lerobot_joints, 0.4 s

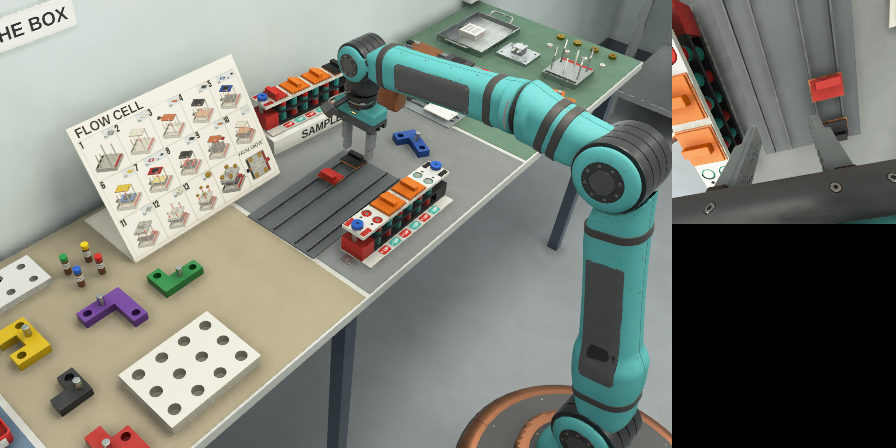R joints -14 9 89 0 81 87, 734 167 133, 0 0 -100, 96 29 0, 52. Camera -273 859 1030, 62 -39 -68, -51 -86 3
{"j1.pos": -14.0, "j2.pos": 9.4, "j3.pos": 89.3, "j4.pos": -0.2, "j5.pos": 81.2, "j6.pos": 87.0, "grip.pos": 47}

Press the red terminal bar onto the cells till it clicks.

{"j1.pos": -15.4, "j2.pos": 16.7, "j3.pos": 83.7, "j4.pos": -0.1, "j5.pos": 79.3, "j6.pos": 88.3, "grip.pos": 47}
